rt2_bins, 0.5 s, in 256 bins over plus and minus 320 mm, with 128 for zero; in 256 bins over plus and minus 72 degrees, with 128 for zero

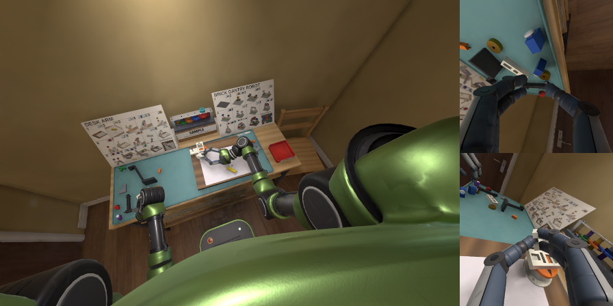R 538 -27 130, 44 89 -10, 74 -29 61, 1, tips 0 -10 145, 12 9 147, -12 9 146. L 378 340 84, 44 41 -80, -85 46 -24, 29, tips 0 23 145, 12 -23 146, -12 -23 146. Base. Camera 95 -22 891, 47 -16 -87, -33 -94 0

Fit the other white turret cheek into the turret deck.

0 133 129 130 90 88 177 255 128 128 128 128 128 128 128 128 128 128 128 127 128 128 128 196 128 128 128 128 128 128 128 128 128 128 128 128
